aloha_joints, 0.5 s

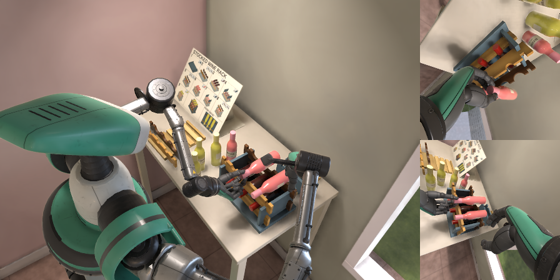R joints 106 69 -87 105 104 -67 -7, 482 -225 333, 1 0 -100, 70 71 0, 41, tips 15 19 124, 24 75 125, 7 75 125, -10 40 66, -21 39 60. L joints 98 9 -116 116 29 -87 -60, 460 -44 190, 100 -3 7, -7 2 100, 14, tips 19 -35 125, 24 -66 125, 4 -63 123, -10 -40 66, -21 -39 60. Torso joints 344. Base. Camera -63 -580 1093, 41 58 -70, 82 -58 1
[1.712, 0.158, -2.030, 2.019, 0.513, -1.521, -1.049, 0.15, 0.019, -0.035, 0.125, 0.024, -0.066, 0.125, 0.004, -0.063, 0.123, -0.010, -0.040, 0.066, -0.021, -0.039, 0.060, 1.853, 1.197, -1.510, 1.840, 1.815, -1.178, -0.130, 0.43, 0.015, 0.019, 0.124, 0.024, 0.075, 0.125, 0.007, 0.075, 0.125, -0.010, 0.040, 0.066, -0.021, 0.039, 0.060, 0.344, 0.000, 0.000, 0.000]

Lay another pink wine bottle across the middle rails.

[1.574, 0.198, -2.034, 1.989, 0.371, -1.498, -1.083, 0.00, 0.019, -0.064, 0.112, 0.021, -0.049, 0.120, 0.004, -0.051, 0.117, -0.010, -0.040, 0.066, -0.021, -0.039, 0.060, 1.850, 1.198, -1.512, 1.842, 1.813, -1.175, -0.130, 0.43, 0.015, 0.019, 0.124, 0.024, 0.075, 0.125, 0.006, 0.075, 0.125, -0.010, 0.040, 0.066, -0.021, 0.039, 0.060, 0.345, 0.000, 0.000, 0.001]
